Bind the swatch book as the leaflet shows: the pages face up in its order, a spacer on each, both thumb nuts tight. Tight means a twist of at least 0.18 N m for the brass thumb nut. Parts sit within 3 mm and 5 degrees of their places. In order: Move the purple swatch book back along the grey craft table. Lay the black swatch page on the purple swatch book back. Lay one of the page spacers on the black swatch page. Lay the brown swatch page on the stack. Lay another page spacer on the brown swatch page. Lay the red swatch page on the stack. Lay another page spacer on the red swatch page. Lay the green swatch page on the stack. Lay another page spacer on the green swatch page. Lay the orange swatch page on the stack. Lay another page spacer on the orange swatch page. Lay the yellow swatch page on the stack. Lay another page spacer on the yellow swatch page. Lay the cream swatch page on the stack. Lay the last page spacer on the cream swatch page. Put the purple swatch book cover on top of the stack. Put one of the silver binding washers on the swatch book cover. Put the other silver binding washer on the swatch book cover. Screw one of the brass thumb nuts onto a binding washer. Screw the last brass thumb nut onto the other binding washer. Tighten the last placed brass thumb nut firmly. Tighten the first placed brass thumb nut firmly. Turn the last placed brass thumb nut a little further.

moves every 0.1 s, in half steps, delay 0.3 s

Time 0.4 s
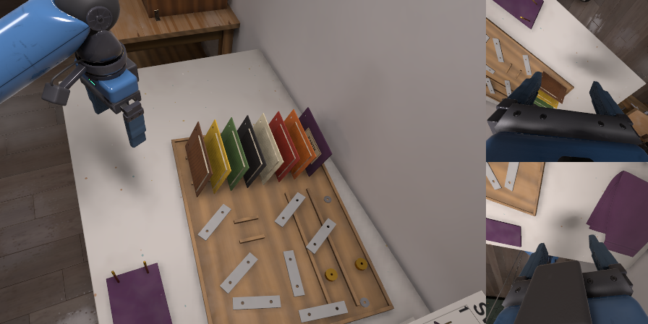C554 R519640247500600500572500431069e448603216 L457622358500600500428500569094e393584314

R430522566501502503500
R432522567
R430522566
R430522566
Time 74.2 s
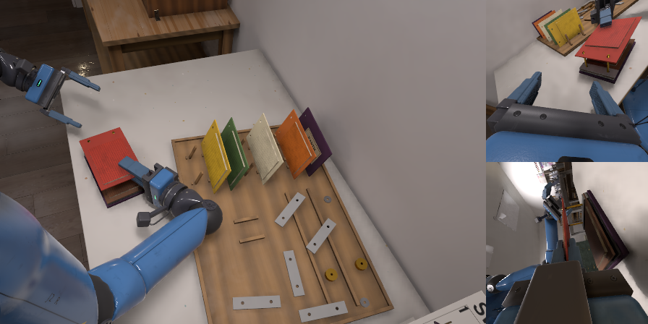C554 R449669368417503556501600496011e456627280 L422667409591537480463550422094e362626343

hold
R500512500491500495500
R499524502482500490500
R499524502481500489500
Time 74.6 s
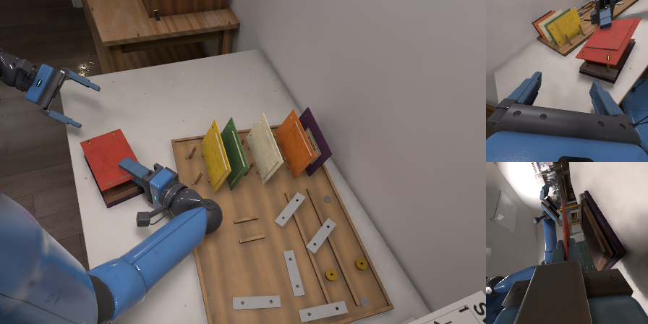C554 R449669368418505556503600495011e456627280 L422667409591537480463550422094e362626343

R499520502484500492500
R499510502491502495500
hold
hold
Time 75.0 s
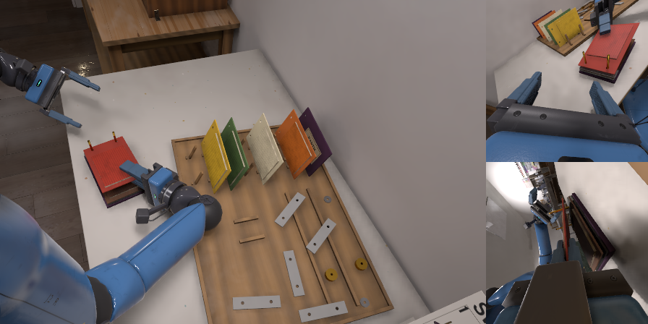C554 R449674369418517555509598483011e456627279 L422667409591537480463550422094e362626343

R500502500500500500514
hold
hold
R500500500
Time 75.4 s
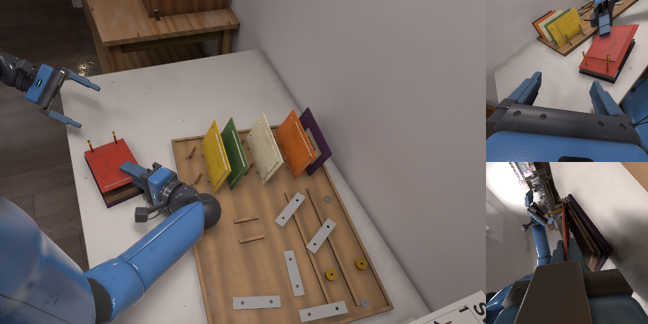C554 R449674369419519555510598481011e455627279 L422667409591537480463550422094e362626343

hold
hold
R501500496
R512500477
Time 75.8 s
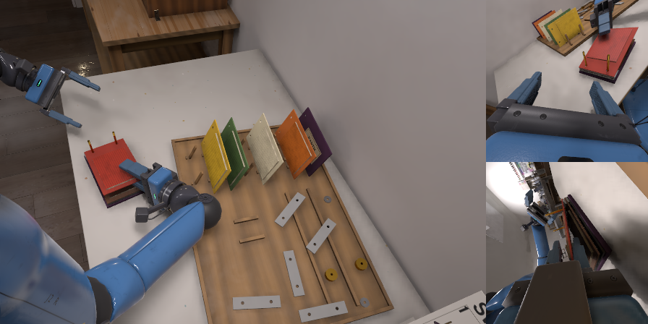C554 R449675369419519555510598481025e456627279 L422667409591537480463550422094e362626343

R527500454
R533500444
R535498442498500499500
R538498448489504494500
R541498455481508489500
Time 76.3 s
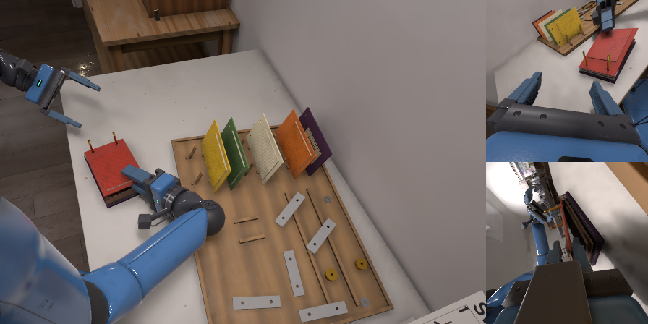C554 R453675362419519555510598481025e453627276 L422667409591537480463550422094e362626343

R547498457474510484500 L500500500
R554496460472512484500
R560494462470514483500
R566492464471514481500
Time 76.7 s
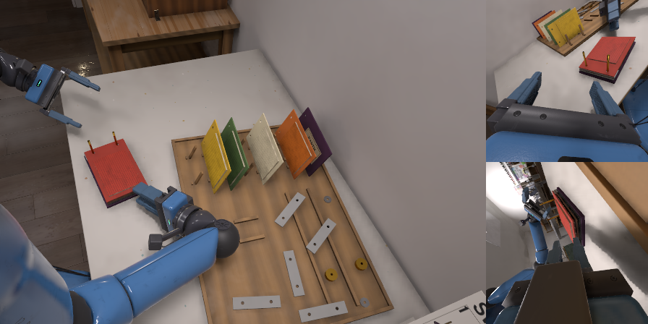C554 R462674351423530556515594471025e448626273 L422667409591537480463550422094e362626343

R566492462471514481500
R565492459470516483500
R566494457471516481500
R565496455472516482500
